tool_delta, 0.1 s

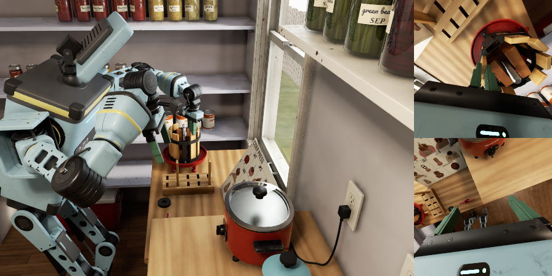R -125 514 924, 26 97 -2, -7 0 -100, 110. L -63 788 1592, -1 100 0, -66 0 75, 9. Base. Camera 1004, 0 46 89, 100 -1 0

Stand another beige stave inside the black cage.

R500500500 L500500513500500500491 B500500500
